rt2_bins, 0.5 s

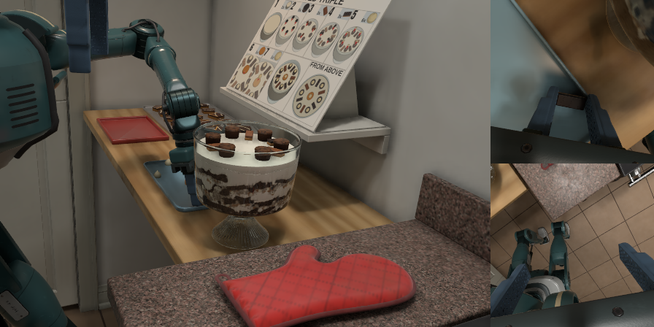R 280 -281 394, 0 1 -100, 0 -100 -1, 110. L 428 139 25, 22 -14 -97, -51 -86 1, 35. Camera 391 -877 487, 12 93 -35, 99 -10 7

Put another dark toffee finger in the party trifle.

0 128 128 128 128 128 128 0 124 130 151 128 128 128 180
